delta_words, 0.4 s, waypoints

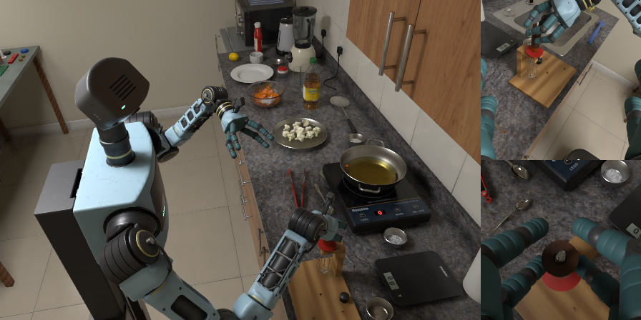R 208 840 734, 42 70 58, 81 0 -58, 17, tips 19 -17 131, 19 17 131, -19 17 132, -19 -18 132. L -5 686 930, 52 37 -77, -76 -22 -62, 112, tips 19 66 131, 19 -66 131, -19 -66 131, -19 66 131. Base. Camera 1082, -4 62 78, 100 6 0

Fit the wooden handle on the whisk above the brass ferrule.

R away 1 ccw 1 open 20t500490500i500510500m500507498r500493498 L near 1 B500500500
